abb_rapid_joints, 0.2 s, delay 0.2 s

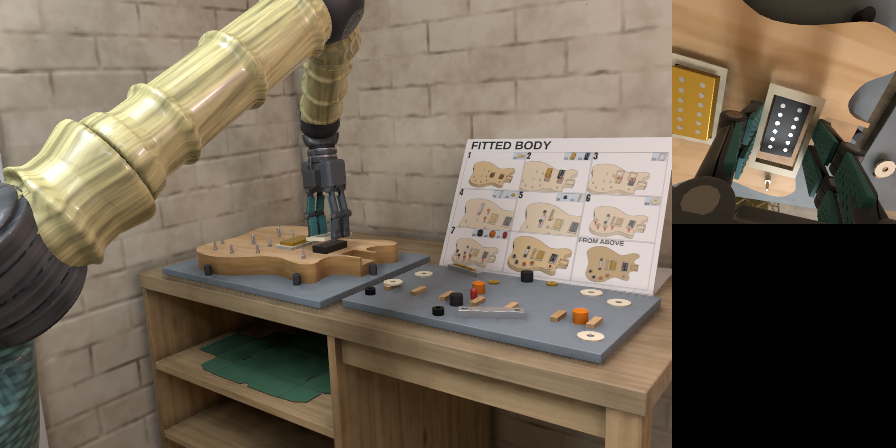R joints 125 17 40 79 -46 -71 48, 856 -113 981, -7 -6 -100, -17 -98 8, 51. Torso joints 571. Camera -277 -815 1257, 84 51 -20, 50 -86 -6
MoveAbsJ [125.2,16.5,39.6,79.4,-46.0,-70.9,47.5], vmax, fine, tool0;
g_MoveTo 51.1;
Set_torso [570.9];

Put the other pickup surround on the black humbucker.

MoveAbsJ [124.8,16.3,39.4,79.4,-46.1,-70.4,47.6], vmax, fine, tool0;
g_MoveTo 41.3;
